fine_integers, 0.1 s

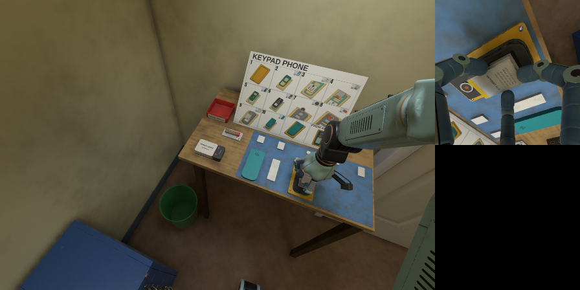R 434 52 51, 1 0 -100, -46 89 0, 38, tips 0 -35 136, 18 10 132, -22 13 133. Base. Camera 41 235 693, 54 20 -82, 35 -94 0
43433,5246,5068,-7379,30446,-44,3773,0,-3463,13580,1814,1017,13151,-2166,1282,13291,0,0,0

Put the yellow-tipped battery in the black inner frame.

43427,5240,5075,-7377,30448,42,2313,0,-3042,13444,1493,888,13063,-1644,817,12958,5,0,0
